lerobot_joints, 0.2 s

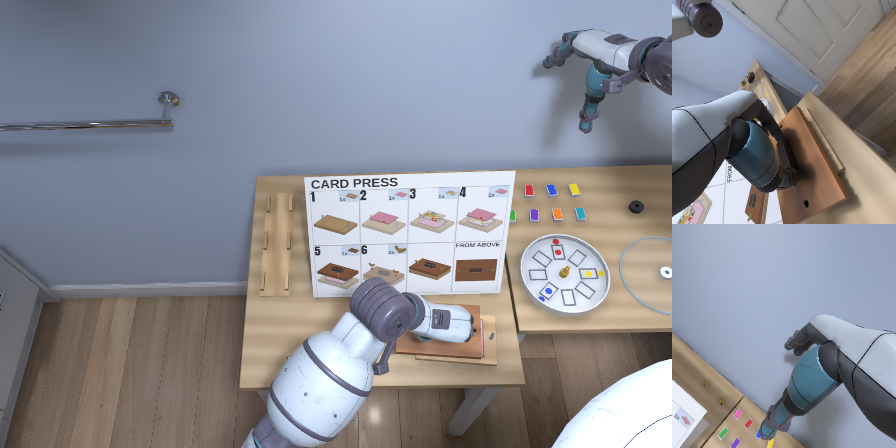R joints 52 47 -17 113 48 -89 28, 702 -329 1216, 13 7 -99, 99 5 14, 119, tips 21 -14 152, 30 130 154, 6 130 155. L joints 26 29 -41 126 54 -77 -56, 428 -38 906, 32 -11 -94, 29 96 -2, 31, tips 22 -22 153, 22 -92 154, 9 -56 79. Torso joints 554. Base. Camera 86 199 1991, 50 -7 -87, -21 -98 -4
{"right_j1.pos": 52.4, "right_j2.pos": 47.4, "right_j3.pos": -16.7, "right_j4.pos": 113.1, "right_j5.pos": 48.0, "right_j6.pos": -89.3, "right_j7.pos": 28.3, "right_grip.pos": 100, "right_thumb_x.pos": 21.3, "right_thumb_y.pos": -13.6, "right_thumb_z.pos": 151.9, "right_index_x.pos": 29.9, "right_index_y.pos": 129.6, "right_index_z.pos": 153.6, "right_middle_x.pos": 5.8, "right_middle_y.pos": 130.3, "right_middle_z.pos": 154.5, "left_j1.pos": 26.3, "left_j2.pos": 28.8, "left_j3.pos": -41.1, "left_j4.pos": 126.4, "left_j5.pos": 54.3, "left_j6.pos": -76.9, "left_j7.pos": -55.7, "left_grip.pos": 26, "left_thumb_x.pos": 21.6, "left_thumb_y.pos": -22.3, "left_thumb_z.pos": 153.2, "left_index_x.pos": 21.6, "left_index_y.pos": -92.4, "left_index_z.pos": 154.5, "left_middle_x.pos": 8.6, "left_middle_y.pos": -55.7, "left_middle_z.pos": 78.9, "t1.pos": 554.1, "forward.pos": 0.0, "left.pos": 0.0, "turn_left.pos": 0.0}

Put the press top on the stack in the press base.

{"right_j1.pos": 52.4, "right_j2.pos": 47.4, "right_j3.pos": -16.7, "right_j4.pos": 113.2, "right_j5.pos": 48.1, "right_j6.pos": -89.3, "right_j7.pos": 28.3, "right_grip.pos": 100, "right_thumb_x.pos": 21.2, "right_thumb_y.pos": -13.5, "right_thumb_z.pos": 151.9, "right_index_x.pos": 30.0, "right_index_y.pos": 129.5, "right_index_z.pos": 153.6, "right_middle_x.pos": 5.7, "right_middle_y.pos": 130.2, "right_middle_z.pos": 154.5, "left_j1.pos": 27.6, "left_j2.pos": 24.9, "left_j3.pos": -44.5, "left_j4.pos": 125.4, "left_j5.pos": 51.1, "left_j6.pos": -77.3, "left_j7.pos": -54.0, "left_grip.pos": 13, "left_thumb_x.pos": 23.4, "left_thumb_y.pos": -47.0, "left_thumb_z.pos": 148.2, "left_index_x.pos": 25.6, "left_index_y.pos": -68.4, "left_index_z.pos": 149.5, "left_middle_x.pos": 8.7, "left_middle_y.pos": -54.9, "left_middle_z.pos": 79.5, "t1.pos": 553.9, "forward.pos": 0.0, "left.pos": 0.0, "turn_left.pos": 0.0}
